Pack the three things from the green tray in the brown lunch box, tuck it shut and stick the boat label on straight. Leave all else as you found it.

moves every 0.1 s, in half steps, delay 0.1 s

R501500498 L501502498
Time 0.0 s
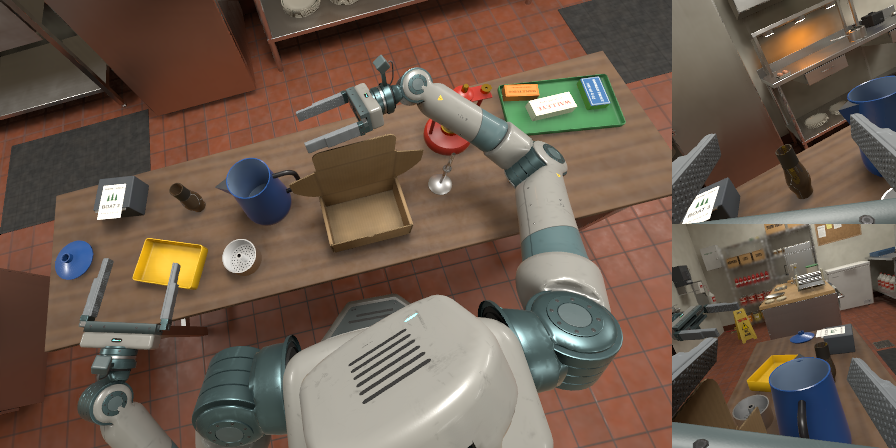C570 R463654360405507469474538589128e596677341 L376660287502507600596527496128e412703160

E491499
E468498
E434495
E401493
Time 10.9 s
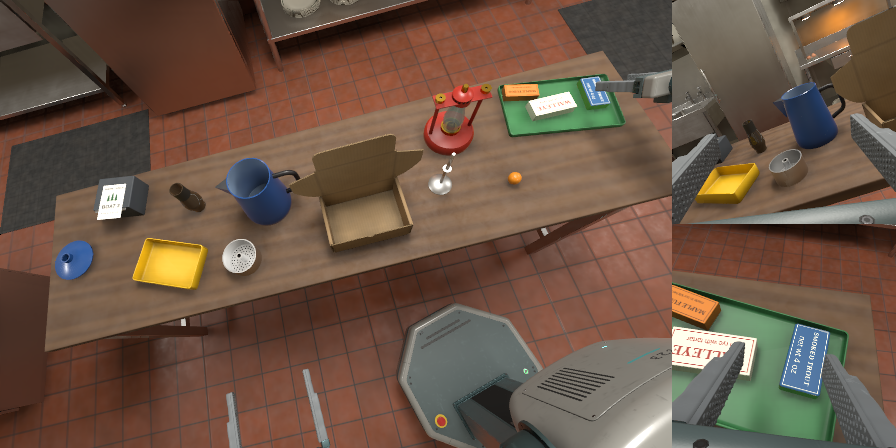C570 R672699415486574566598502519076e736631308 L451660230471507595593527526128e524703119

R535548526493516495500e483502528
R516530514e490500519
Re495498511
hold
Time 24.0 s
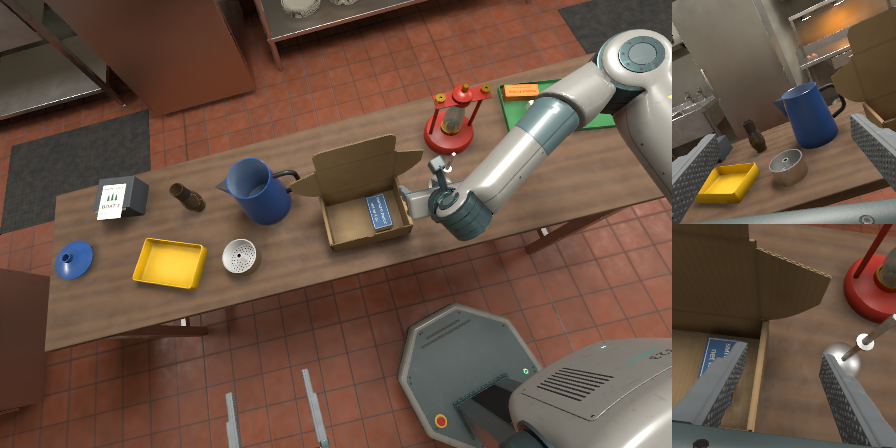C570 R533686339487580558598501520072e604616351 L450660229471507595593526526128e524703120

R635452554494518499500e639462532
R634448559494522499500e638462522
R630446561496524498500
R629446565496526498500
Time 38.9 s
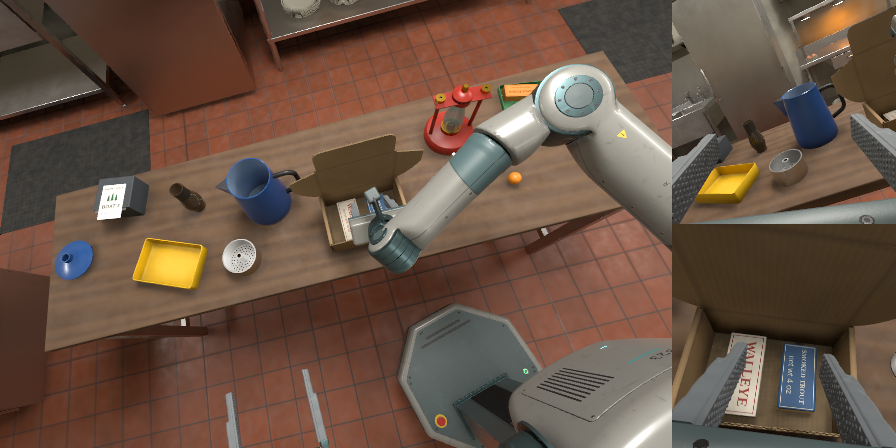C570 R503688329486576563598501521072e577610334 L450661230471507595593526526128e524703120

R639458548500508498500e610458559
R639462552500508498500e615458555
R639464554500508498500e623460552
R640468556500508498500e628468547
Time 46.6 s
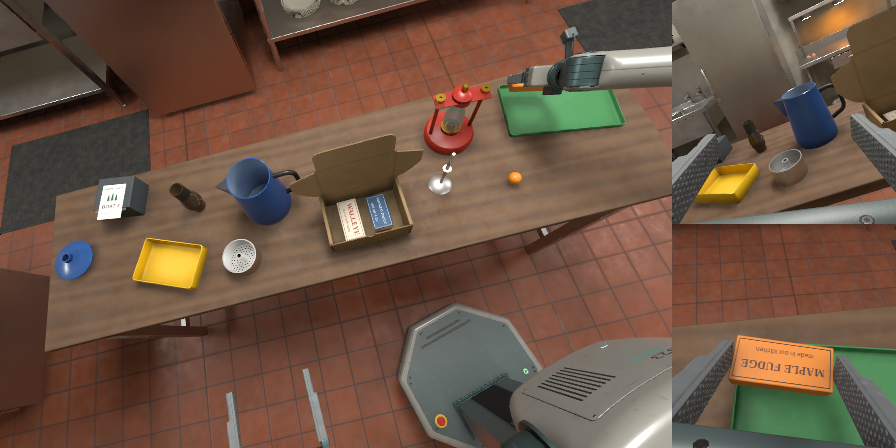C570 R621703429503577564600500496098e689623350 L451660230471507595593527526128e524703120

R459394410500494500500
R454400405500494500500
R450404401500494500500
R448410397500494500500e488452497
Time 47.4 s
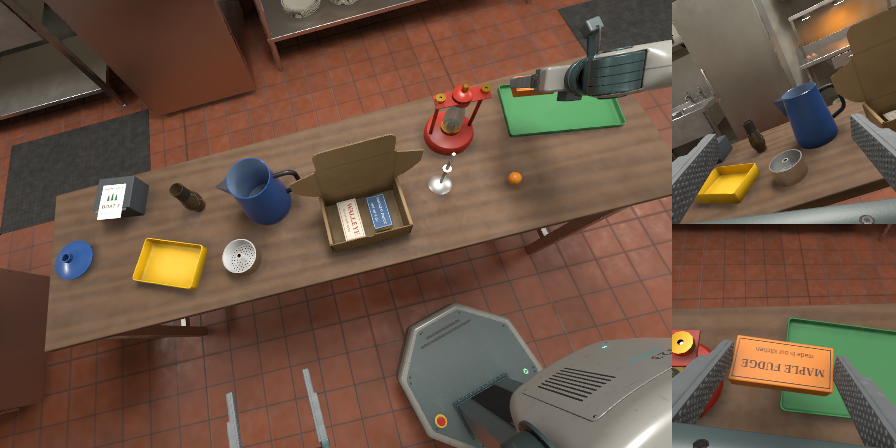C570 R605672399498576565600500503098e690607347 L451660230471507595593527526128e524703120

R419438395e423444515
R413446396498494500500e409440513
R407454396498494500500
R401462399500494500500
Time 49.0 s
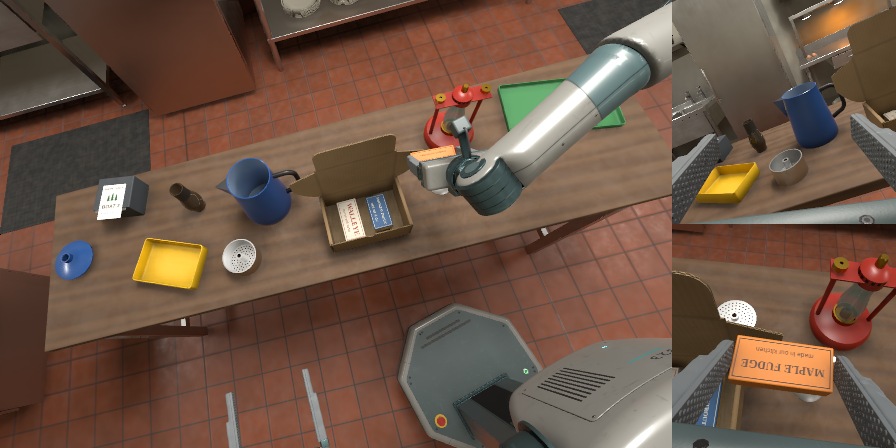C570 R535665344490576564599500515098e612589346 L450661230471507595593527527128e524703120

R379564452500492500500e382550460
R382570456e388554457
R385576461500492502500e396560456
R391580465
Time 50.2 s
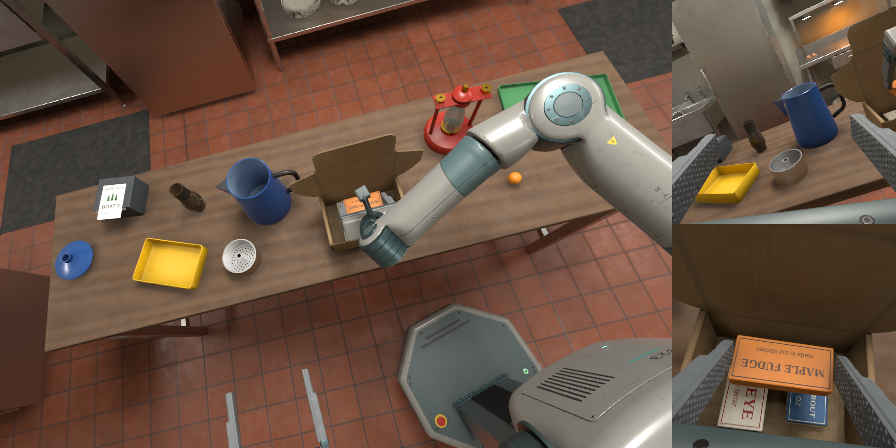C570 R496694332486577563597500523098e573613331 L450661230471507595593527526128e524703120

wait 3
R504500500
R506500499
hold
hold
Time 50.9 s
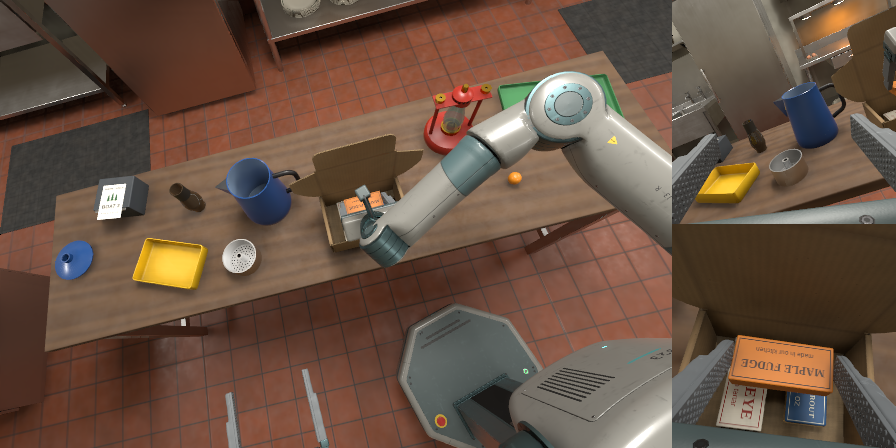C570 R496694332486577563597500523098e574613331 L450661230471507595593526526128e524703120

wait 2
R502508500
R502518500
R502538500
R504554500
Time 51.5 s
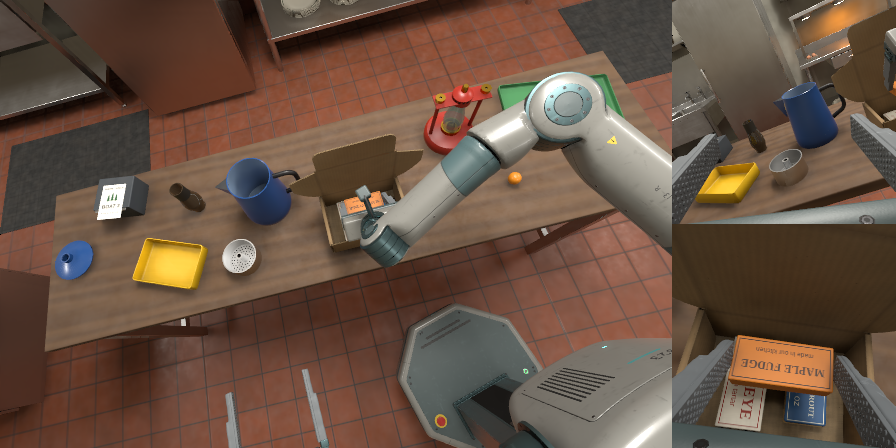C570 R496695332486577563597500523098e574614331 L450661229471507595593526526128e524703120

R504568500
R504572498e489540495
R502566498
R502556498
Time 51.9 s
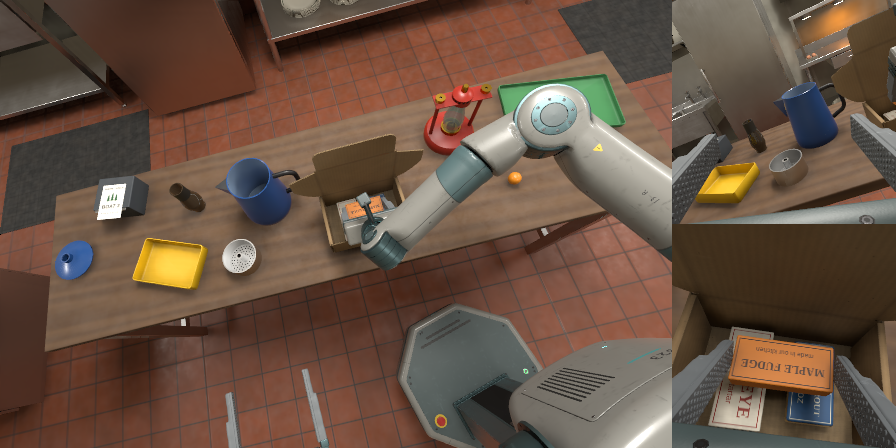C570 R497705332486577563597499523098e572620331 L450661230471507595593526526128e524703120

R502542498
R504530498
R502516500
hold
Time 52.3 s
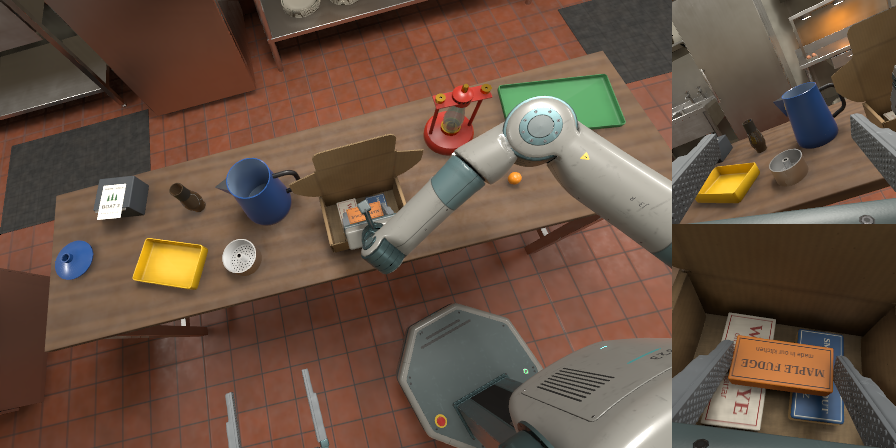C570 R496713332486577563597499523098e571625330 L450661230471507595593526526128e524703120

hold
hold
hold
R504500500500500502516
hold
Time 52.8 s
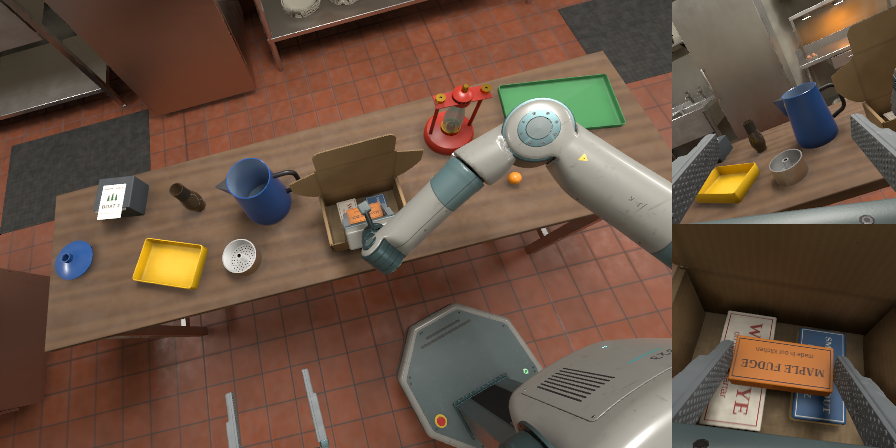C570 R496714332486577563597500523098e571625330 L450661230471507595593526526128e524703120

hold
R502500500500500500500
R502496498
R503488496
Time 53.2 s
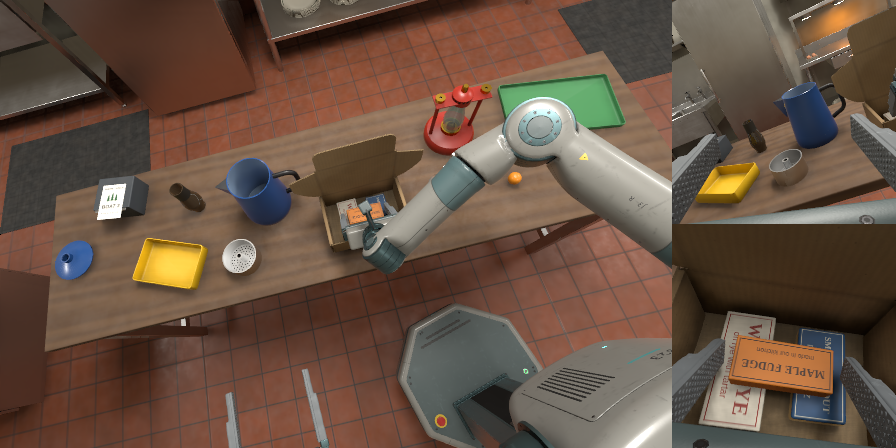C570 R497714332485577563597500523114e571625331 L450661230471507595593526526128e524703120

R505470491
R506448485
R506430481
R507420477
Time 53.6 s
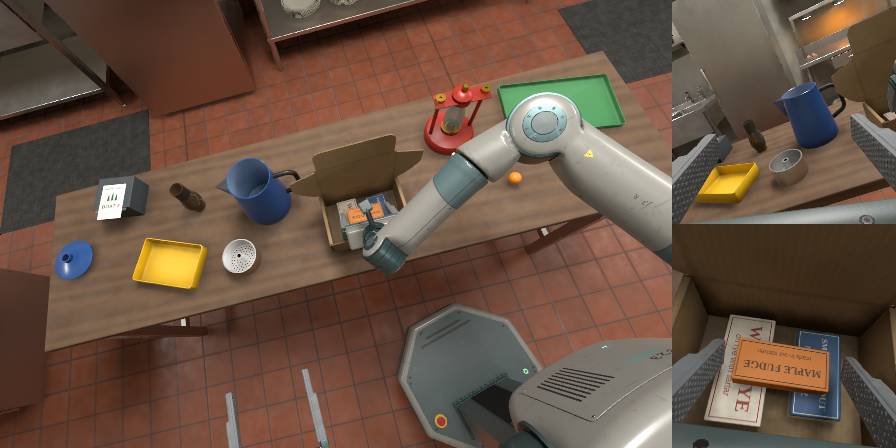C570 R497708331485577563597500523114e571623331 L450661230471507595593526526128e524703120

R508428479
R506444485
R505464491
R503482496
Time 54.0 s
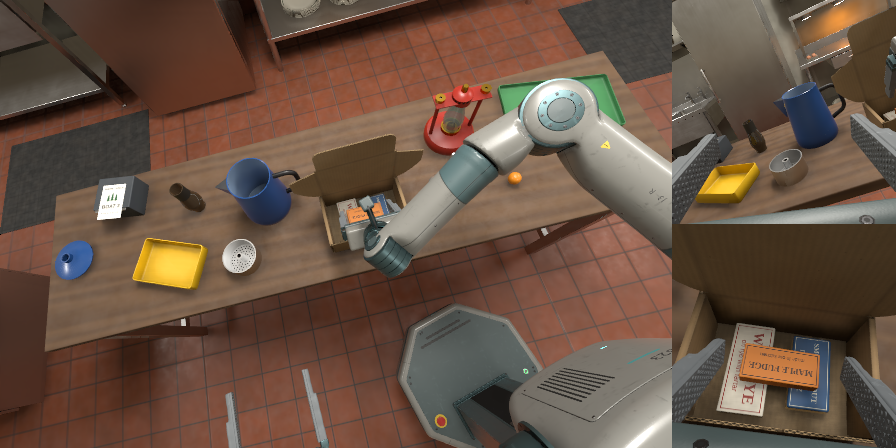C570 R498697328485577563597500523114e572616331 L450661229471507595593526526128e524703120

hold
hold
hold
B500501499
B496508493
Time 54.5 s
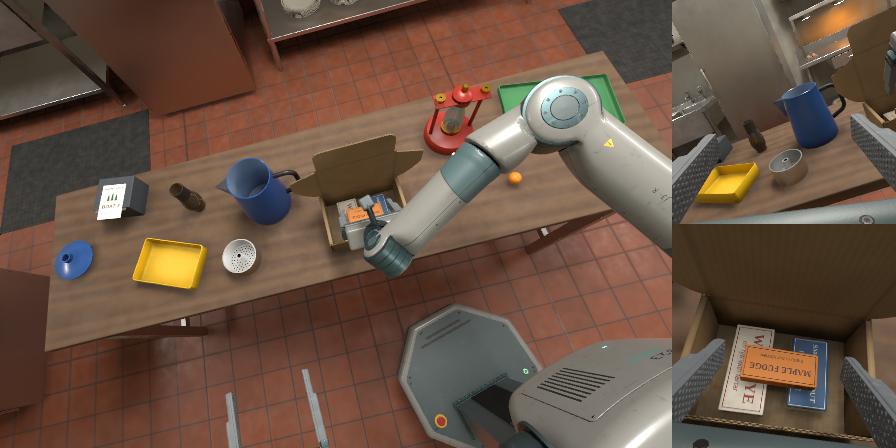C570 R498696327485577563597500523114e573614331 L450661229471507595593526526128e524703120

B490521482
B484536470
B481546461
B479551457
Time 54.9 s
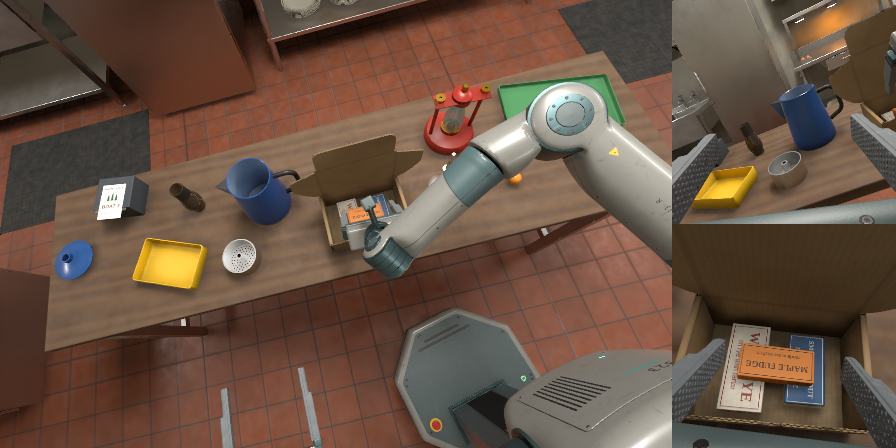C570 R499696326488577563598500518114e573614325 L447660231475507597594527522128e515703117

B479550458
B482543463
B487531472
B493516485
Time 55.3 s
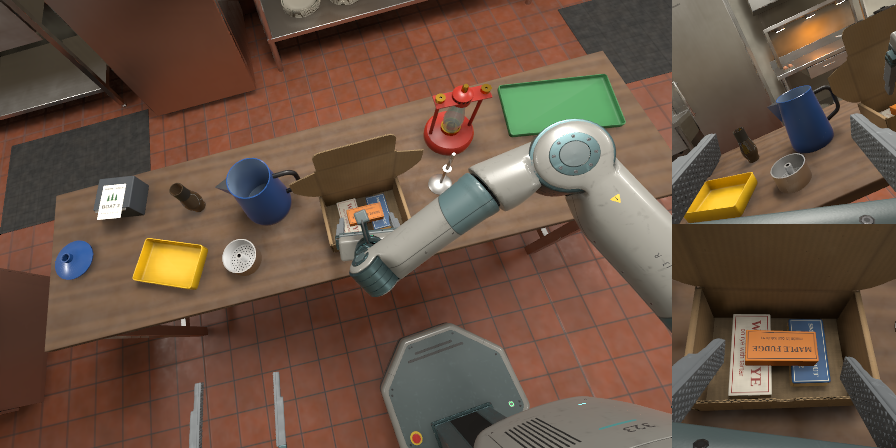C570 R498696319496576564600500506114e573614310 L435661231487507599596526510128e489703111

hold
hold
hold
hold
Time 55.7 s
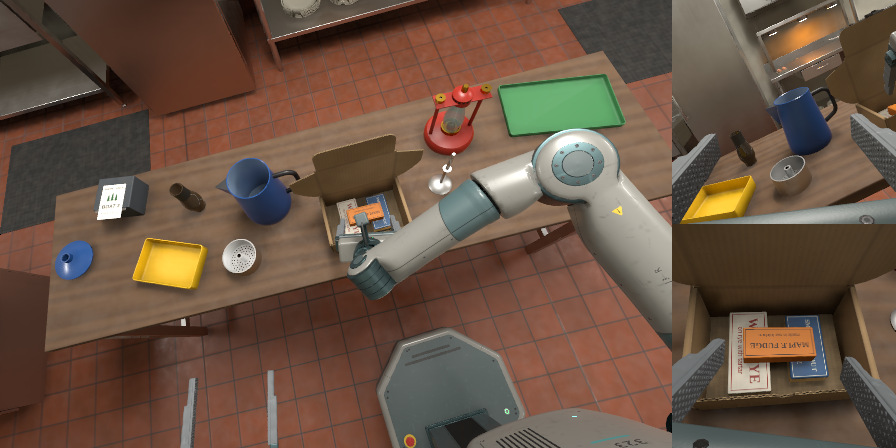C570 R499696319498577564600500504114e573614308 L434660232490507599596527508128e484703110

hold
hold
R504500499
hold
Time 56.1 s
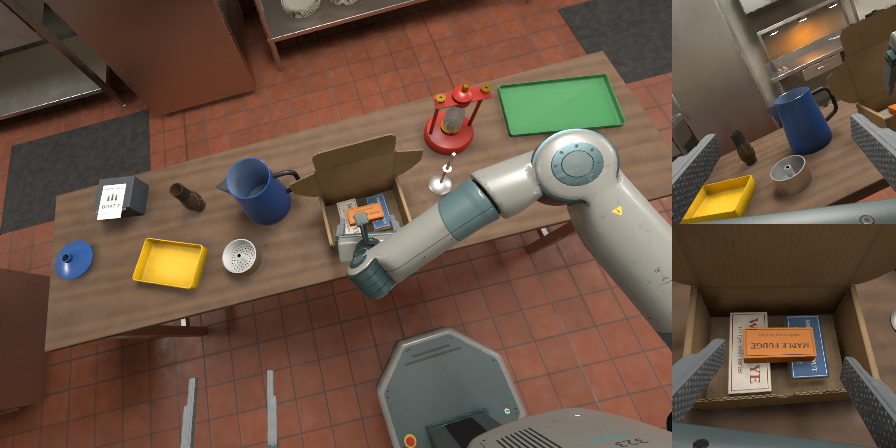C570 R498696319498577564600500504114e573614308 L433661232490507599596526508128e484703110

hold
hold
E509498
E533492
E567485
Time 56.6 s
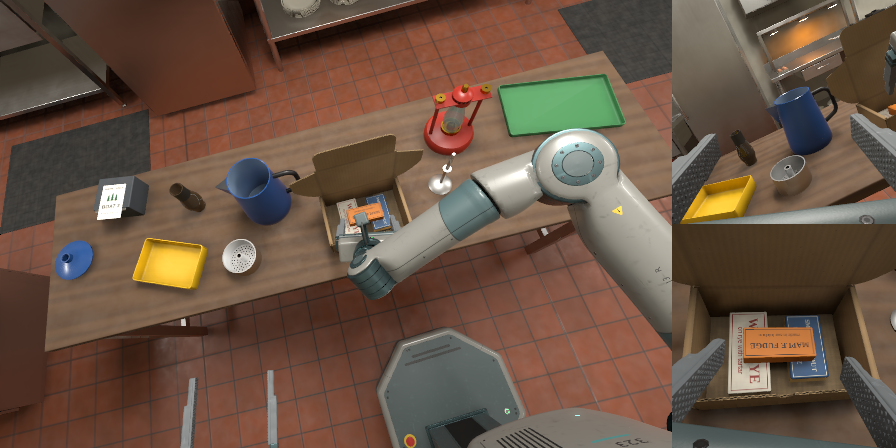C570 R499696319498577564600500504114e573614308 L433661232490507599596526508128e484703110

E601477
E623471
E630470
E619472
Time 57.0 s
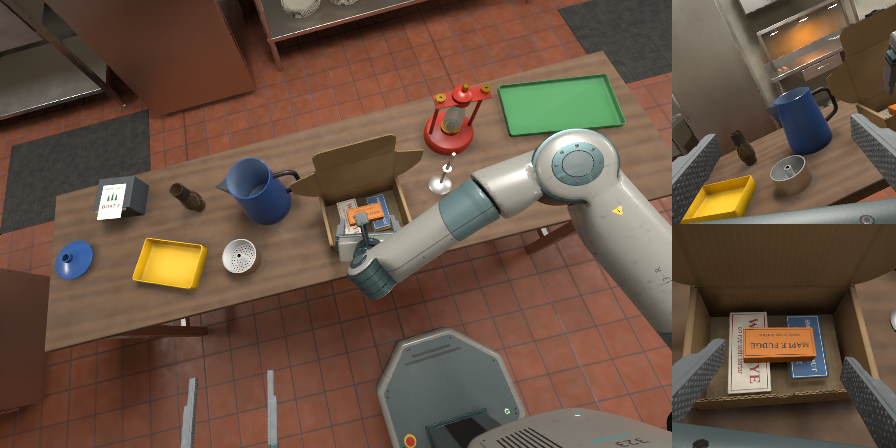C570 R499696319498577564600500504114e573614308 L433661232490507599596526508128e484703110

E592478
E556487
hold
hold
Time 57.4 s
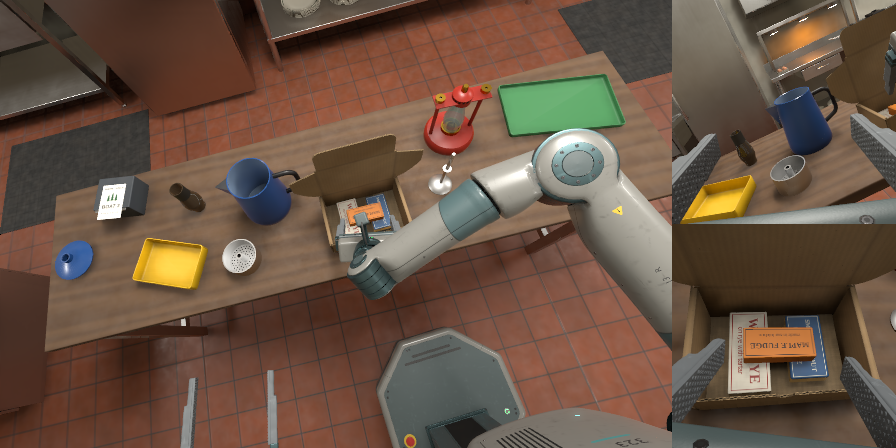C570 R499696319498577564600500504114e573614308 L433661232490507599596526508128e484703110

hold
hold
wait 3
Le497484485
Le495468472
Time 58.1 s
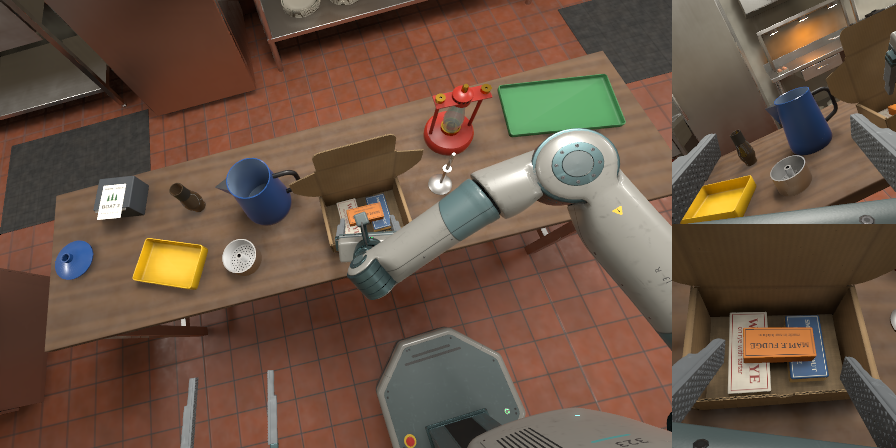C570 R499696319498577564600500504114e573614308 L433661232490507599596526508128e484703110

Le492454461
R503500499500500500497 L503500499500500500460e491454463
R504498500500496500500 L499500506503500504460e489470478
R508494502498494499497 L496500516503500511460e482492499
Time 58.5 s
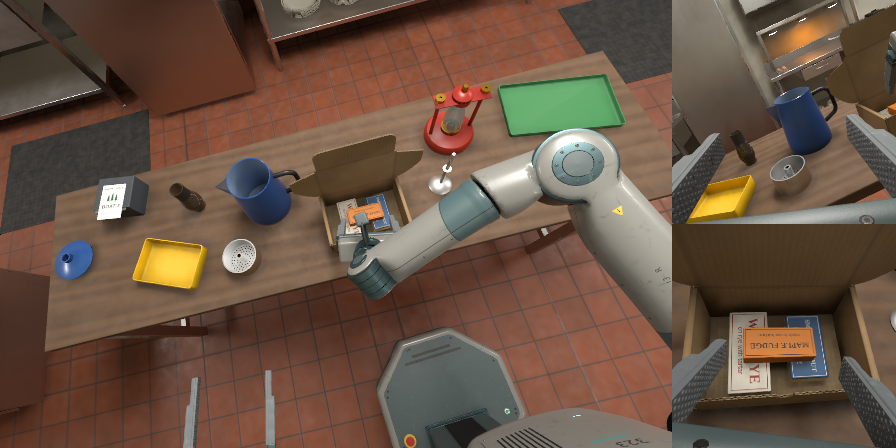C570 R499696319498577564600500504111e573614308 L433661232490507599596526508104e483697105

R510492503497490501500 L489500540506500522460e469516526
R510490506497490501497 L480500564507500532460e454536552
R510488506497488501500 L473498593511500545484e439550580
R512486507497486501497 L470498614513498555500e428558599
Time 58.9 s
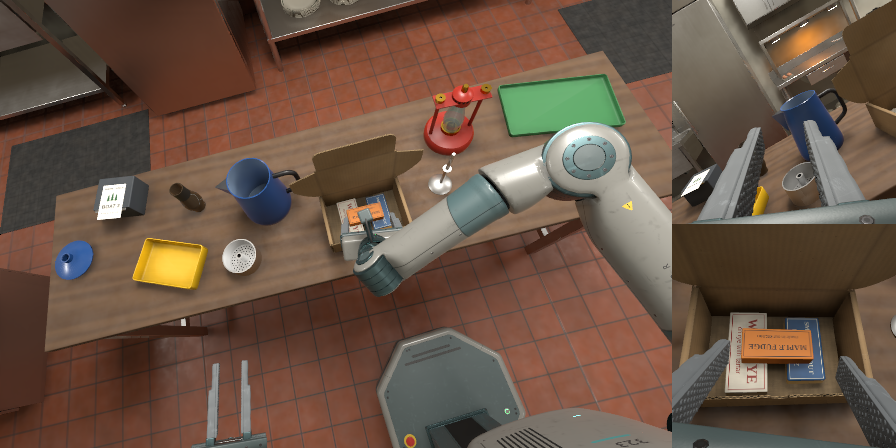C570 R500694320494577563600500509105e576613309 L431661239490503599592538509035e479698107

R514484508496484500500 L474494628514498565500e425558614
R517482507496480500497 L483490637515496571500e425552621
R518480508496480500500 L491484639516496573500e429544623
R518478508496478500497 L500480638515494575500e432534620
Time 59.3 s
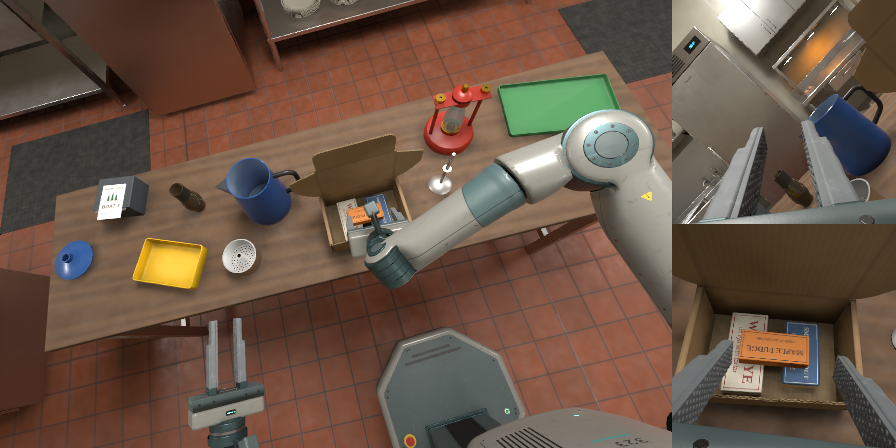C570 R502691321489579561598500518099e581610312 L426659260490490599574566514035e468707125

R517478510497480498500 L509478631513492574500
R517478510495480497497 L516476626512492576500
R518480508495480497500 L525472619515492575500
R518480508496478500497 L530470613515490575500
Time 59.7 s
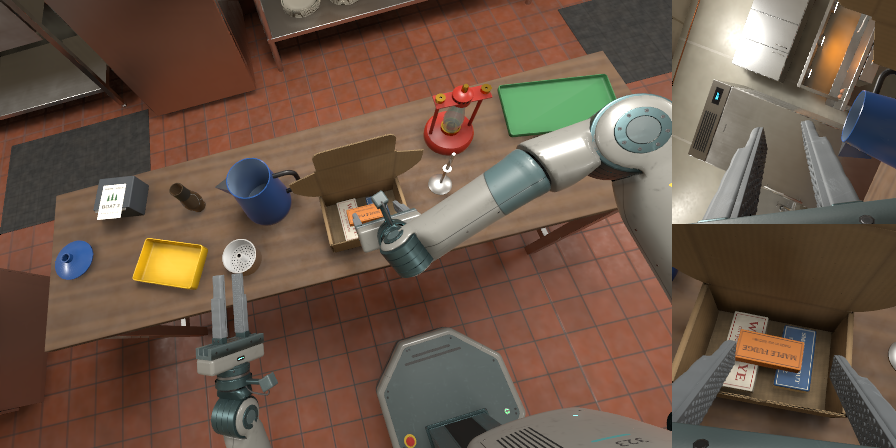C570 R504688323483580557596500529093e589607314 L427656281493478597540589523035e457712143

R518480508496478500500 L535468605517490576500
R519480511496480500497 L539466598517490576500
R519480511497480498500 L542464588518490574500
R517480510497480498497 L543464582518490574500
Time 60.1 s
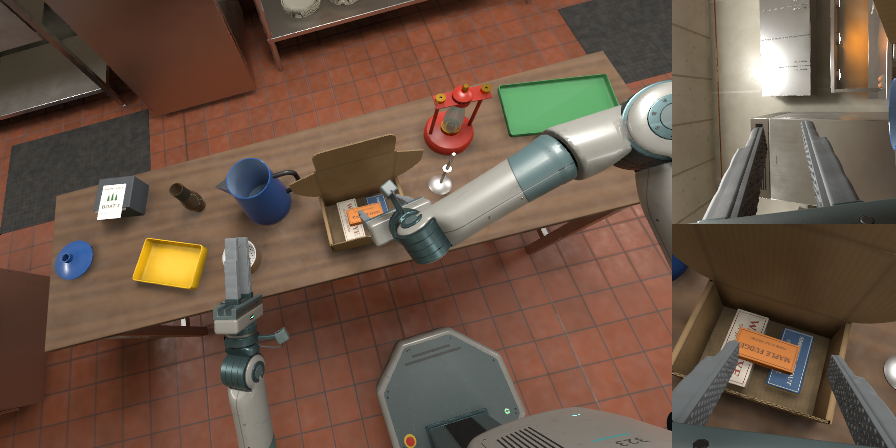C570 R507685324477582553592500540087e597604317 L433651299499467594500594533035e446709157

R517480510497478498500 L546464574521490574500
R519480511497478498497 L547464568521490574500
R518480513497480498500 L549466560522490572500
R518480513497480498497 L548466554523490573500
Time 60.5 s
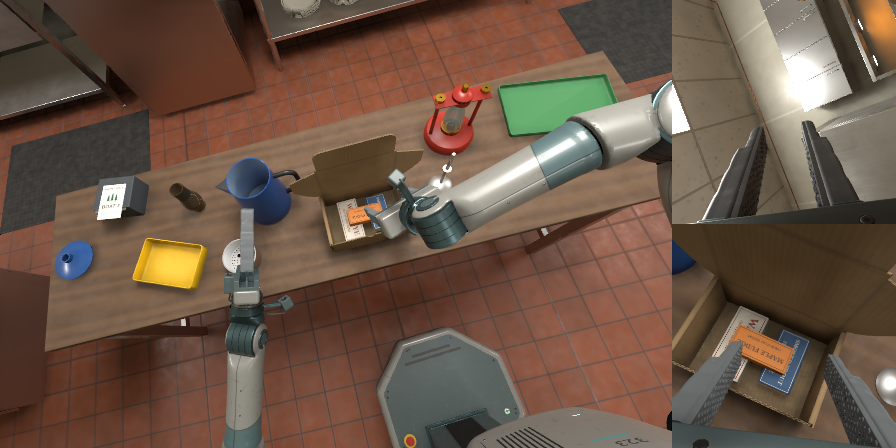C570 R509681326472583548586500551081e605602318 L440645311509458590461582543035e433699168

R518480513497480498500 L546468549523490573500
R518482513495478497497 L544470543524490571500
R520484514495478497500 L543472538524492571500
R519484515497480498497e546490503 L541474532527492570500
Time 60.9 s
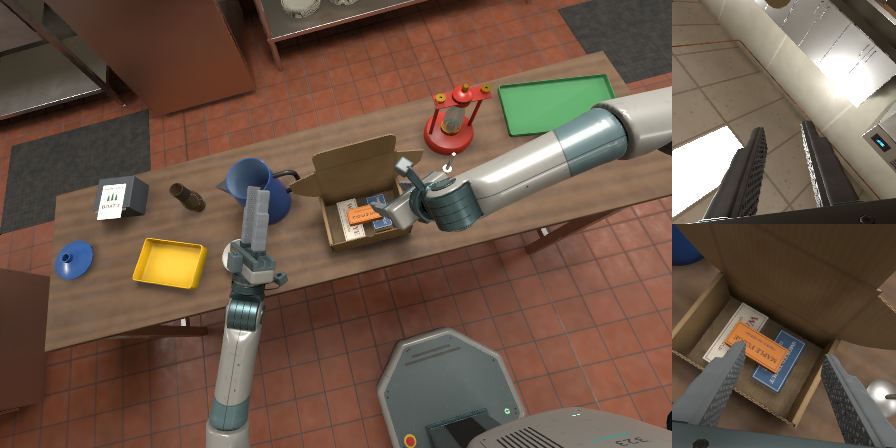C570 R512678328468585543580500561075e613601319 L447640319522452585431553549035e424689178

R519484515497480498500e545490502 L539476529529492571500
R519484515497480498497e538492501 L536480525529492571500
R519486515497478498500e540496502 L534482521529492571500
R521486516497478496497 L531486518529494571500
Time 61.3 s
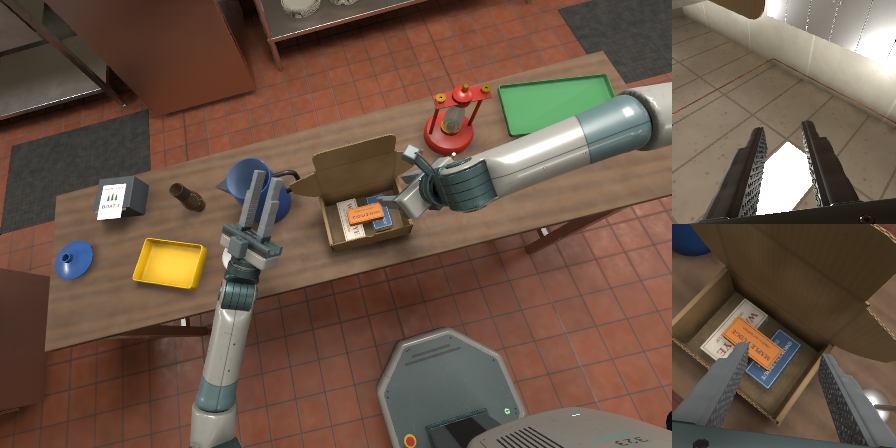C570 R515676331465586537572500569069e619600320 L452636324538450578415514551035e419681187

R519488515497478496500 L526488515530494570500
R521488516499480497497 L523492513530496570500
R518490517498480499500 L519494511530496570500
R520490518497480498497 L516498509531496570500
